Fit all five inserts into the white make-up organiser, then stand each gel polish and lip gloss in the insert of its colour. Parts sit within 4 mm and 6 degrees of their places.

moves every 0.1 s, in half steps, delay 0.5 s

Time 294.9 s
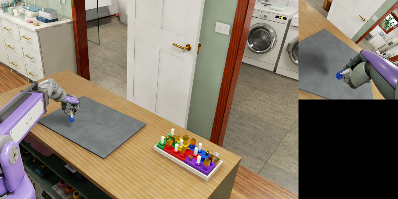C531 R416715560500600500568500573008t515535622i524558622m506558622r492529570l484531560e398662512

R610498463501510497500
R610498463501510497500
R607500462500510500500
R608498464500510500500
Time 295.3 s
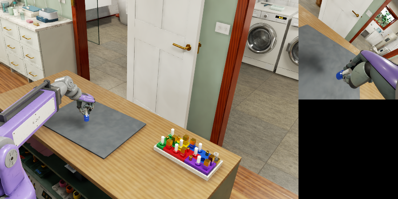C531 R438710553499600500573501569007t515535622i524557622m507558622r492528566l483531557e415659507

R608498464499510498500
R610498463501510497500
R607498462501510497500
R607498462499510498500
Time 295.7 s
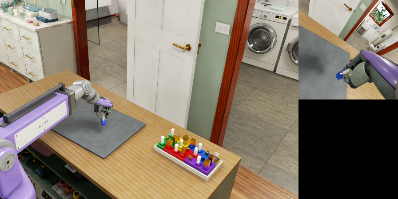C531 R461710546499600500577501563007t515535622i524557622m507558622r492528565l483531557e432659502

R608498464500510500500
R608498464500510500500
R607498462501510497500
R607498462501510497500
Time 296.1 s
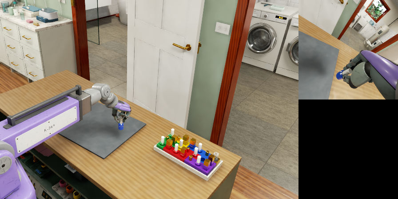C531 R484710538499600500582500558007t515535622i524557622m507558622r492528565l483531557e449659498

R607498462499510498500
R608498464499510498500
R605498463499510498500
R607498462502508499500
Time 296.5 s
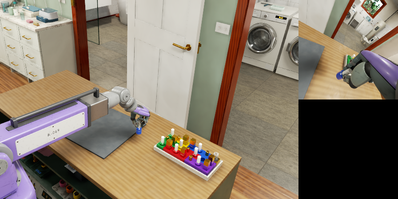C531 R507710531499600500586501552007t515535622i524557622m507558622r492528565l483531557e468659495

R607498462502508499500
R607498462499510498500
R607498465499510498500
R607498465500510500500
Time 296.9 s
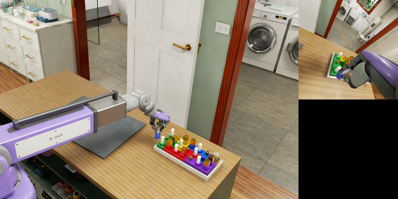C531 R529710524499600500589501546007t515535622i524557622m507558622r492528565l483531557e487659492

R604498465502510499500t503514494r500501498
R597498465501510497500
R585498470499508498500
R562496478
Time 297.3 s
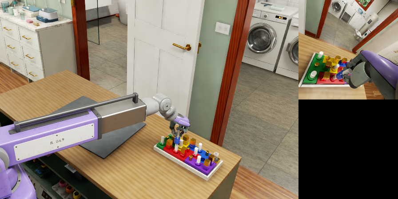C531 R552711516499600500592501540007t515535622i524557622m507558622r492528565l483531557e508659488

R538496484499504498500t503512496i499494498m499495498r500500498
R514496493t503510497i499495499m499496499
R503498498
R499498498m500497499
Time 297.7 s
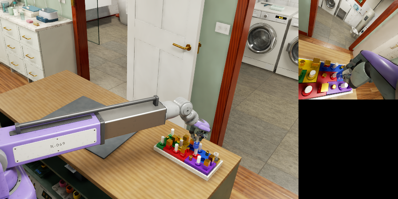C531 R573711510499600500594501534007t515535621i524557622m507558622r492529565l483531556e526659484

hold
hold
hold
hold
